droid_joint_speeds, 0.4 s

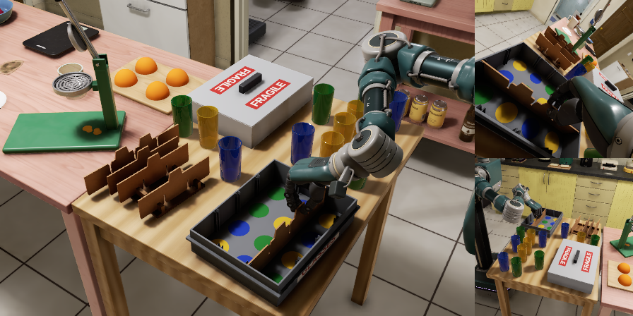R joints 76 30 -98 137 31 -103 107, 401 2 81, 9 1 -100, 99 -6 9, 2, tips 15 38 124, 23 55 125, 4 54 125, -10 40 62, -21 38 54. Torso joints 633. Camera 130 726 832, 39 -67 -63, -87 -50 0

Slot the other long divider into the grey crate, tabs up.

[0.04, 0.01, 0.07, 0.03, 0.08, -0.04, -0.02, 0.69, 0.000, -0.032, 0.000, 0.000, 0.034, 0.000, 0.002, 0.039, 0.001, 0.000, 0.000, 0.005, -0.003, 0.000, 0.008, 0.000]
